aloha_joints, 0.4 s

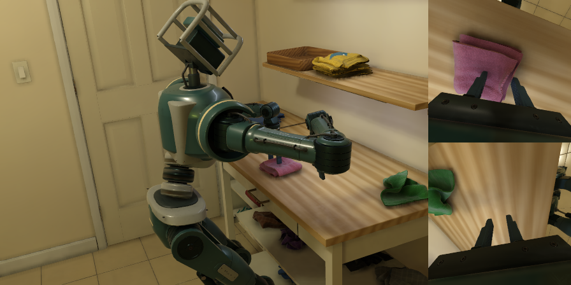R joints 85 62 -90 130 75 -74 -22, 395 -191 897, 25 16 -95, -97 -1 -26, 29. L joints 52 49 -63 116 68 -93 66, 394 188 817, 1 -7 -100, -10 99 -7, 52. Torso joints 346. Base. Camera -376 -1358 1524, 30 89 -33, 93 -35 -9
[0.909, 0.857, -1.105, 2.029, 1.193, -1.628, 1.148, 0.48, 1.479, 1.088, -1.564, 2.273, 1.308, -1.298, -0.384, 0.26, 0.346, 0.000, 0.000, 0.000]

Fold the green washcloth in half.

[0.907, 0.866, -1.103, 2.031, 1.195, -1.625, 1.142, 0.48, 1.479, 1.088, -1.564, 2.273, 1.308, -1.298, -0.384, 0.26, 0.346, 0.000, 0.000, 0.000]
